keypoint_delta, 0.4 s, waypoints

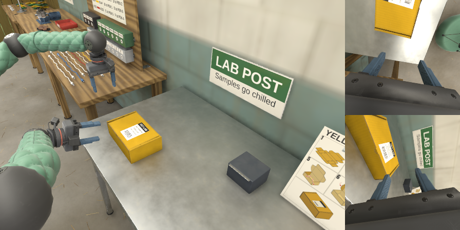R -306 599 723, 80 26 54, 22 -97 15, 60. L -319 535 968, 0 100 0, -83 0 -56, 80. Base. Camera 787, -1 59 81, 100 1 0

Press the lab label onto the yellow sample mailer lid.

R501500500 L500499500500499501500500501 B500500500
